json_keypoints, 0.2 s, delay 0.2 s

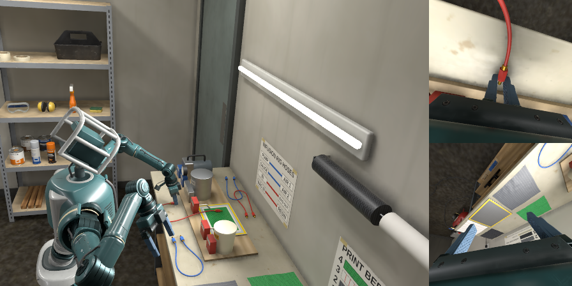R 306 -344 326, 39 -27 -88, 56 83 -1, 110. L 494 386 16, 21 0 -98, -2 100 0, 14. Base. Camera 133 -1362 1137, 28 88 -39, 96 -28 7
{"right": {"points": [259.2, -311.9, 432.0, 269.7, -398.0, 326.7, 342.4, -290.3, 326.1]}, "left": {"points": [467.9, 386.0, 132.8, 493.3, 403.1, 15.6, 494.0, 369.6, 15.6]}, "base": [0.0, 0.0, 0.000]}

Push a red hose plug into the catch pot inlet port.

{"left": {"points": [467.9, 386.1, 132.7, 493.2, 408.2, 15.5, 494.1, 364.6, 15.6]}}
